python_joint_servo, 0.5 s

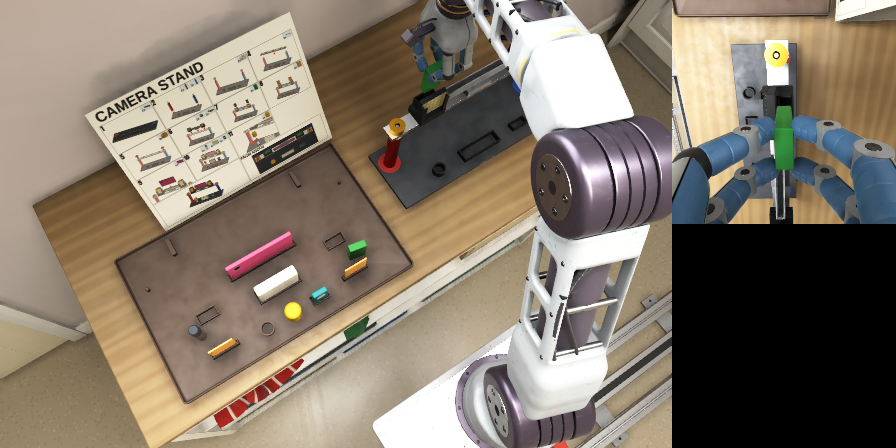R joints 20 23 84 0 74 -20, 815 -195 297, 0 1 -100, 100 0 0, 10, tips 18 -13 146, 18 13 146, -18 13 146, -18 -12 146. Torso joints 420. Camera 418 272 1097, 29 -19 -94, -54 -84 0
arm.servo_j([0.351, 0.397, 1.459, 0.008, 1.289, -0.355])
arm.gripper.move(0.010)
arm.move_thumb(0.018, -0.013, 0.146)
arm.move_index(0.018, 0.013, 0.146)
arm.move_middle(-0.018, 0.013, 0.146)
arm.move_ring(-0.018, -0.012, 0.146)
torso.move(0.420)

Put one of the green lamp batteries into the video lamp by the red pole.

arm.servo_j([0.348, 0.402, 1.463, 0.007, 1.279, -0.351])
arm.gripper.move(0.000)
arm.move_thumb(0.019, -0.003, 0.141)
arm.move_index(0.018, -0.003, 0.139)
arm.move_middle(-0.018, -0.001, 0.140)
arm.move_ring(-0.018, 0.003, 0.140)
